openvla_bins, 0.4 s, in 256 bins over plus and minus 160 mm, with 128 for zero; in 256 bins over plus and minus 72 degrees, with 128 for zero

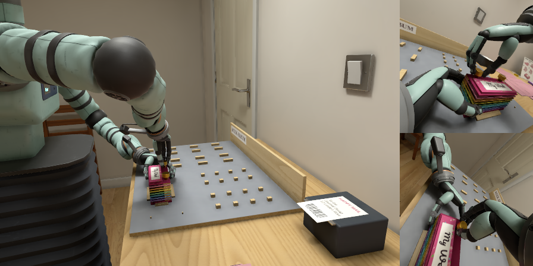R -111 88 826, 4 96 26, 26 -26 93, 13, tips 12 25 104, 20 51 105, 6 51 105. L -128 133 846, 19 57 -80, -98 8 -17, 58, tips 13 -4 104, 18 -74 105, 3 -74 105. Base. Camera 392, -4 -96 -27

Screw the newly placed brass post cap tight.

129 128 128 132 205 149 0 128 128 128 128 128 128 128 128 128 128 128 128 128 128 128 181 128 128 128 128 128 128 128 128 128 128 128 128
